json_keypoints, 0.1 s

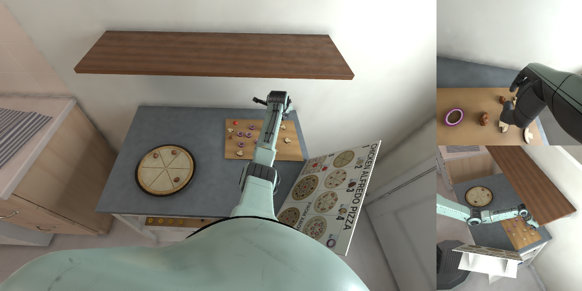R 841 72 47, 0 0 -100, 98 -22 0, 15, tips 22 32 129, 23 81 131, 8 52 89, -13 48 79. Base. Head 26 54. Camera 96 32 772, 53 26 -81, 44 -90 0
{"arm": {"points": [841.8, 72.2, 167.1, 824.3, 76.1, 47.2, 858.4, 68.4, 47.1], "thumb": [21.9, 32.4, 128.5], "index": [23.0, 80.5, 130.6], "middle": [8.2, 52.3, 89.3], "ring": [-13.5, 48.0, 79.3]}, "base": [0.0, 0.0, 0.000], "head": [0.455, 0.937]}

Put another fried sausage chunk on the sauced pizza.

{"arm": {"points": [843.2, 72.7, 152.4, 828.7, 76.7, 32.1, 862.7, 68.1, 32.8], "thumb": [21.9, 32.7, 128.6], "index": [22.8, 80.2, 130.5], "middle": [8.2, 52.3, 89.2], "ring": [-13.5, 48.0, 79.4]}, "base": [0.1, 0.0, 0.000]}
